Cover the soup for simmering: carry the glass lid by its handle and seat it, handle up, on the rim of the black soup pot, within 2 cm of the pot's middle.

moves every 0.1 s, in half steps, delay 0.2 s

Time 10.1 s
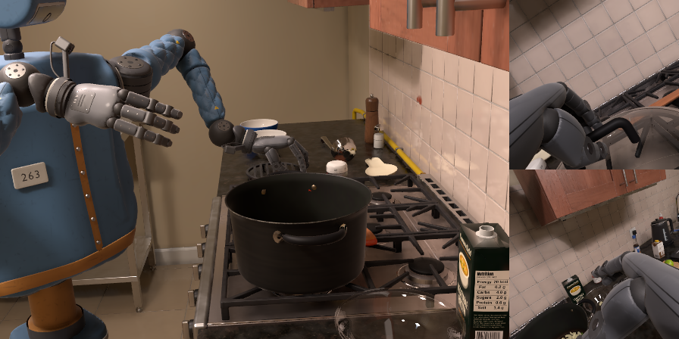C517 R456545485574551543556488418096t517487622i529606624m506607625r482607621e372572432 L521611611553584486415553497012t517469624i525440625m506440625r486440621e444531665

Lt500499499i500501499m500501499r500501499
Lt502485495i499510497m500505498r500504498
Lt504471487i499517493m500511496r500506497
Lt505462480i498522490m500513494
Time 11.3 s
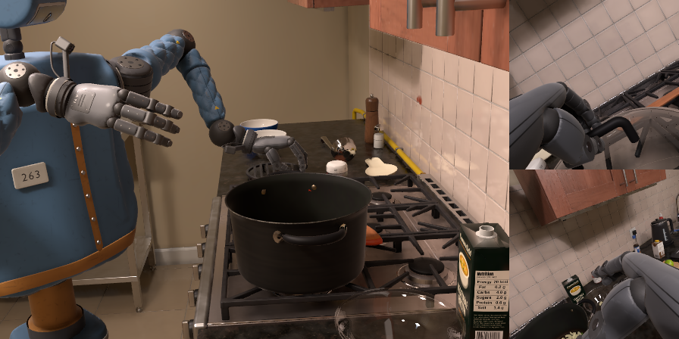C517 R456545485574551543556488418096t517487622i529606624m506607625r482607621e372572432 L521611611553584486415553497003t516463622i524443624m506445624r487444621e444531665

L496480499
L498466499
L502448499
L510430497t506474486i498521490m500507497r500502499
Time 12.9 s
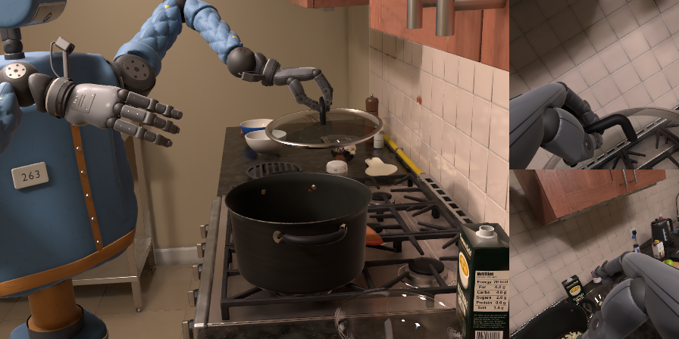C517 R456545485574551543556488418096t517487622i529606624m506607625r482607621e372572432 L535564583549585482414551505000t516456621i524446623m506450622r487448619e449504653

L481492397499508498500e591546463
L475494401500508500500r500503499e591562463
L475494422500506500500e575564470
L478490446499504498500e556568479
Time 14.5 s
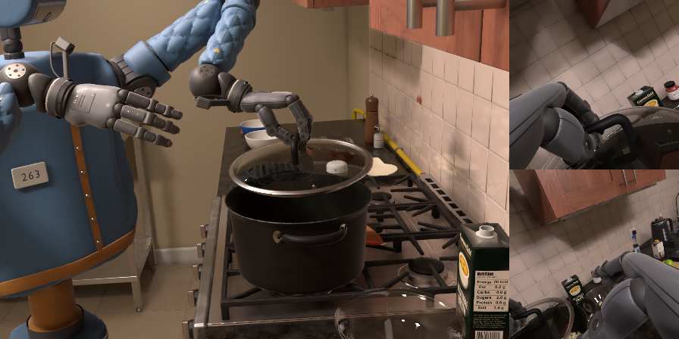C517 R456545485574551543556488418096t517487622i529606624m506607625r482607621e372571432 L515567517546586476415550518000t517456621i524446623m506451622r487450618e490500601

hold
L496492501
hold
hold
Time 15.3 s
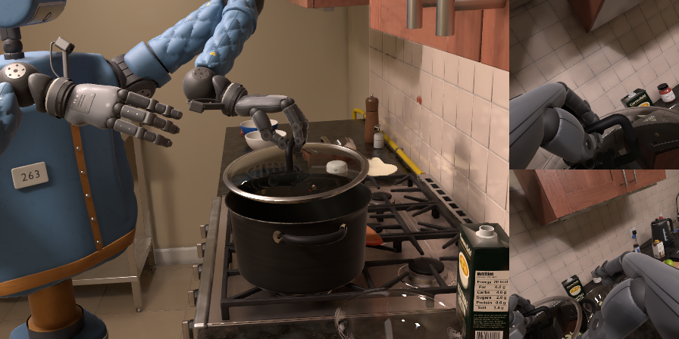C517 R456545485574551544556488418096t517487622i529606624m506607625r482607621e372571432 L513568513545586476415550518000t517456621i524446623m506451622r487450618e492502595

Lt506473486i498521490
hold
hold
L495504504496500501500
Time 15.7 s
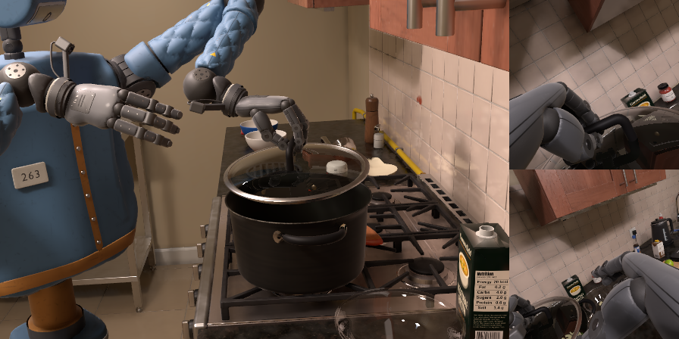C517 R456545485574551544556488418096t517487622i529606624m506607625r482607621e372571432 L514568514545586476415550518000t517457621i524446623m506451622r487450618e492502596

L495512506492500500500
L495518506489500499500
L496518501487502500500
L496520501490500501500
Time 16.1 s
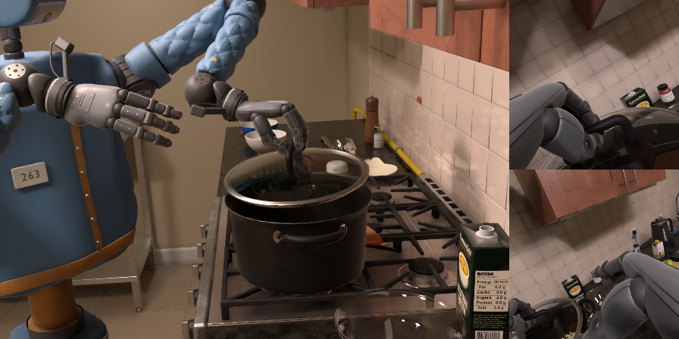C517 R456545485574551544556488418096t517487622i529606624m506607625r482607621e372571432 L514571514545585472415550516000t516457621i524446623m506451622r487450618e493504596

L494520502494500502500
L494516502
L496512501
L496506501
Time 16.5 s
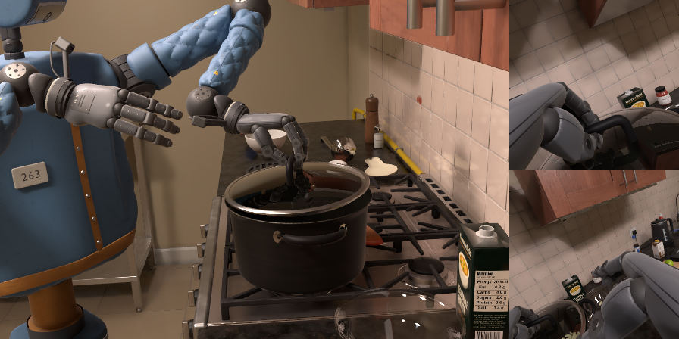C517 R456545485574551543556488418096t517487622i529606624m506607625r482607621e372571432 L513577514544583467415550514000t516457621i524446623m506451622r487450618e495509595

L496502501
hold
hold
L496492499499500498500
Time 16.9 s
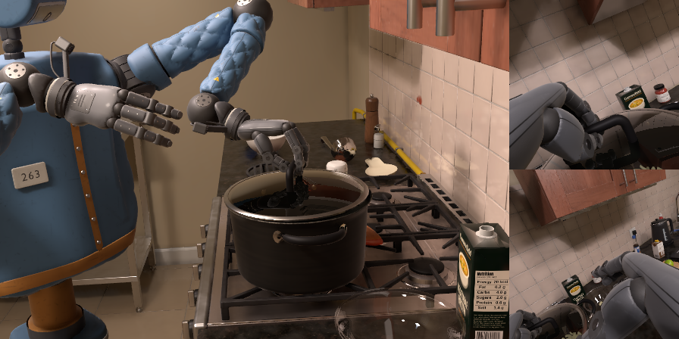C517 R456545485574551543556488418096t517487622i529606624m506607625r482607621e372571432 L513579514544583467415550514000t516457621i524446623m506451622r487450618e496511594

hold
hold
hold
hold
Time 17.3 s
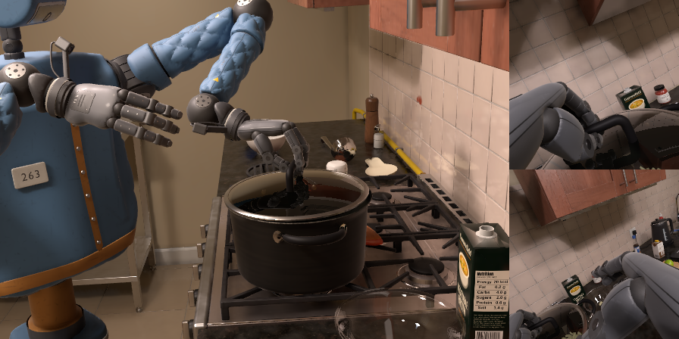C517 R456545485574551544556488418096t517487622i529606624m506607625r482607621e372571432 L513579514545583466415551513000t516457621i524446623m506451622r487450618e496511594

hold
hold
hold
L496496501t504479491i499516493m500505498
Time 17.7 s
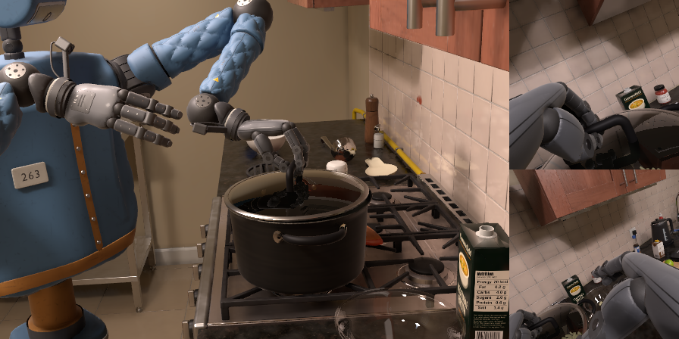C517 R456545485574551544556488418096t517487622i529606624m506607625r482607621e372571432 L513579514545583466415551513000t516457621i524446623m506451622r487450618e496511594

Lt501493497i500506498m500502499r500501500
L496496501t500501500i500499500m500499500r500499500
Lr500498500
Lt500501500i500498500m500498500r500497500
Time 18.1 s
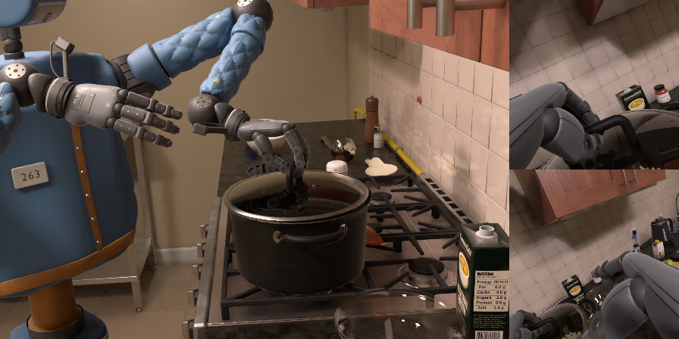C517 R456545485574551544556488418096t517487622i529606624m506607625r482607621e372571432 L514580514545583466415551513000t516458622i524446624m506451623r487450618e497511594

Lt500501499i500498500m500497500r500497500
Lt500505500i501494500m500492500r499494501
Lt500514501i501486500m500485501r499487502
Lt501523501i502482500m500482501r499487502
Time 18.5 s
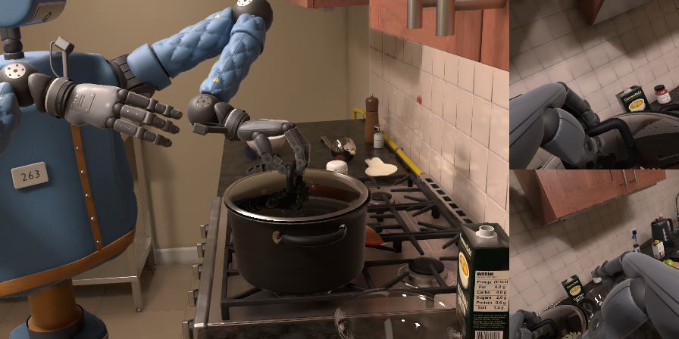C517 R456545485574551544556488418096t517487622i529606624m506607625r482607621e372571432 L513579514545583466415551513001t516462622i525442624m506447623r487445618e496511594

Lt501522501i502481501m500481502r499484502
Lt500516501i501485501m500482501r498483501
Lt500513501i501492501
Lt499513501m500493500r499491500
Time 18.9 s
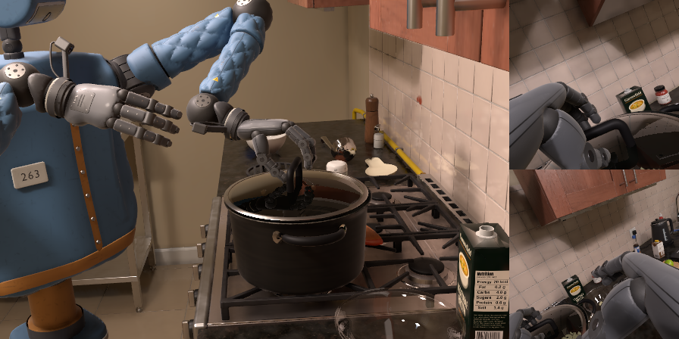C517 R456545485574551544556488418096t517487622i529606624m506607625r482607621e372571432 L513579514545583466415551513042t517481623i527420625m506424624r485426621e496511594

Lt499513500
Lt499514500
Lt498514500r500499500
Lt498515500r500499500
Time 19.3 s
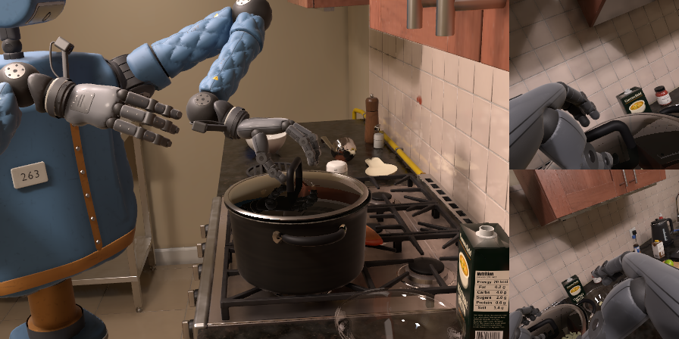C517 R456545485574551544556488418096t517487622i529606624m506607625r482607621e372571432 L513578514545583466415551513051t518484623i527417625m506417624r484418621e496510594

hold
Lt498515500
hold
L495506504t498515499
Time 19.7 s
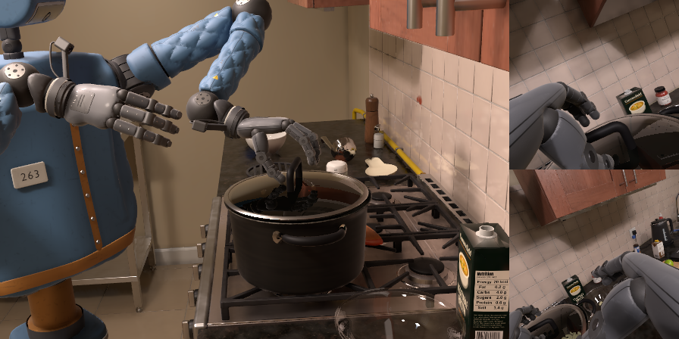C517 R456545485574551544556488418096t517487622i529606624m506607625r482607621e372571432 L513578514545583466415551513053t518487623i527417625m506417624r484417621e496510594

hold
L493504506t497514499
L492496509
L488488510
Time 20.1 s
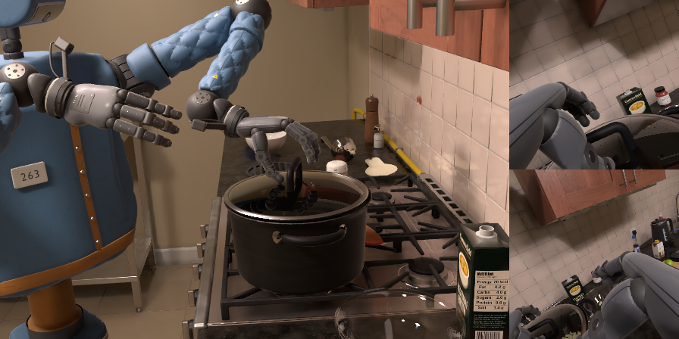C517 R456545485574551544556488418096t517487622i529606624m506607625r482607621e372571432 L513577514545583466415551513058t517491623i527417625m506417624r484417621e496510595

L484472511t498507499
L482452511t500499500
L486434510t501491501
L493424504t502489501
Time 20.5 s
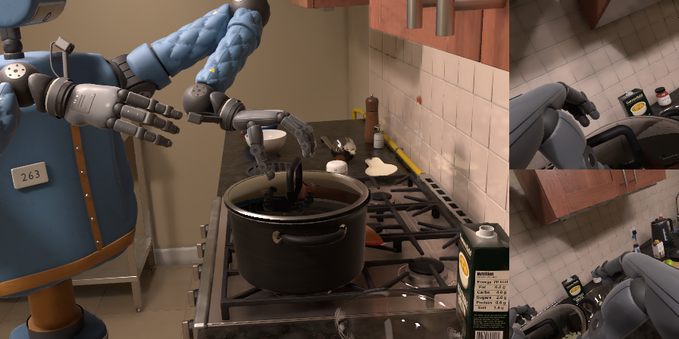C517 R456545485574551544556488418096t517487622i529606624m506607625r482607621e372571432 L511573516544583466415551513068t515501623i527417625m506417624r484417621e495509597

L501424498
L507434494t501495500
L507448494
L505462494
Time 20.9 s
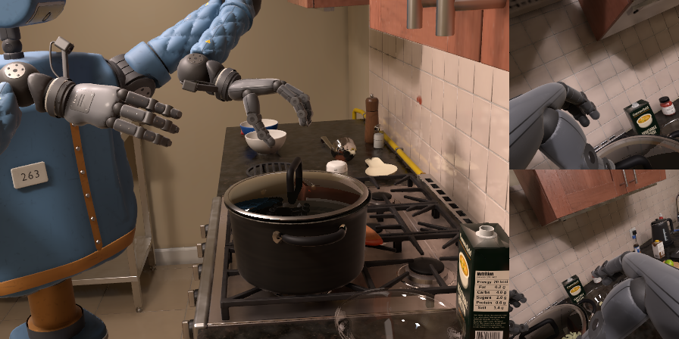C517 R456545485574551544556488418096t517487622i529606624m506607625r482607621e372571432 L511556516545583466415551513057t517491624i527417625m506417624r484417621e490502605

L501478496
hold
hold
hold
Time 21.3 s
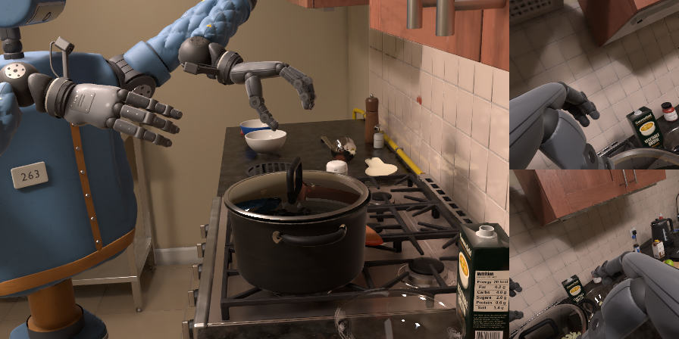C517 R456545485574551544556488418096t517487622i529606624m506607625r482607621e372571432 L512552515545583466415551513056t517490624i527417625m506417624r484417621e488500607

hold
hold
hold
L496498501
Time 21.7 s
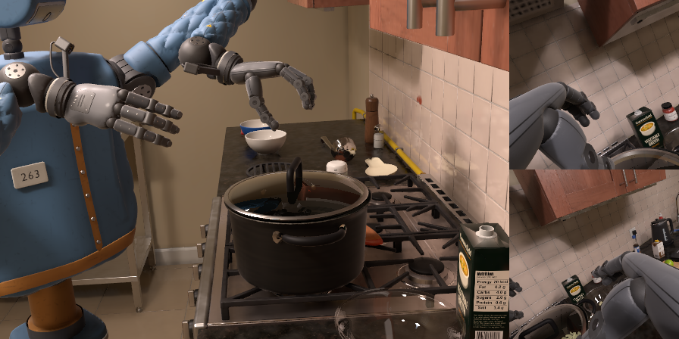C517 R456545485574551543556488418096t517487622i529606624m506607625r482607621e372571432 L512552515545583466415551513056t517490624i527417625m506417624r484417621e488500606

hold
hold
hold
hold
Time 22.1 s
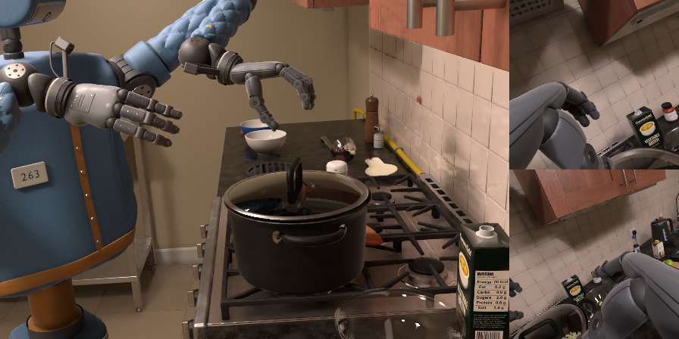C517 R456545485574551544556488418096t517487622i529606624m506607625r482607621e372571432 L512552515545583466415551513056t517490624i527417625m506417624r484417621e488500606

done
